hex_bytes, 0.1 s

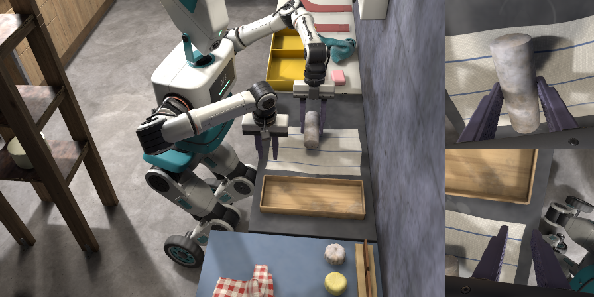R 46 949 956, 3 99 14, -98 1 19, 34. L 203 980 1092, -5 96 -29, 98 0 -18, 49. Base. Camera 1915, -7 69 72, 100 10 0

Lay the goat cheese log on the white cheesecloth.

7F681C82E800800800BB67927D086180E7FD80AA2A800800800
